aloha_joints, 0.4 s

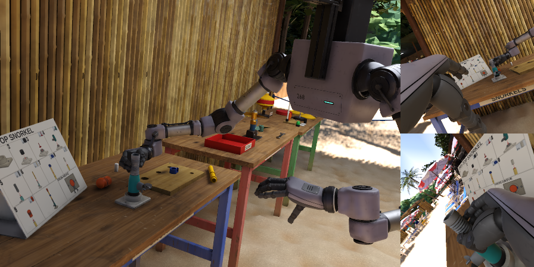R joints 14 37 62 124 -53 -12, 563 -372 144, 27 95 -16, 96 -27 2, 24, tips 16 27 124, 22 66 125, 5 65 125, -12 43 57, -28 40 52. L joints -13 32 101 -72 57 108, 390 182 202, 17 -64 -75, -52 59 -62, 96, tips 15 12 123, 26 -105 124, 5 -106 125, -16 -106 122, -40 -102 103. Torso joints 489. Base. Camera 1113 832 587, -55 -80 -22, -83 54 11
[-0.221, 0.563, 1.768, -1.254, 0.990, 1.891, 1.00, 0.015, 0.012, 0.123, 0.026, -0.105, 0.124, 0.005, -0.106, 0.125, -0.016, -0.106, 0.122, -0.040, -0.102, 0.103, 0.238, 0.643, 1.089, 2.168, -0.922, -0.211, 0.25, 0.016, 0.027, 0.124, 0.022, 0.066, 0.125, 0.005, 0.065, 0.125, -0.012, 0.043, 0.057, -0.028, 0.040, 0.052, 0.489, 0.000, 0.000, 0.000]

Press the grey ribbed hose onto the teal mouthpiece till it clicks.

[-0.229, 0.572, 1.773, -1.245, 0.986, 1.889, 1.00, 0.015, 0.012, 0.123, 0.026, -0.105, 0.124, 0.005, -0.106, 0.125, -0.016, -0.106, 0.122, -0.040, -0.102, 0.103, 0.226, 0.627, 1.065, 2.156, -0.925, -0.222, 0.09, 0.023, 0.079, 0.091, 0.019, 0.034, 0.111, 0.005, 0.037, 0.110, -0.012, 0.043, 0.056, -0.028, 0.040, 0.051, 0.489, 0.000, 0.000, 0.000]
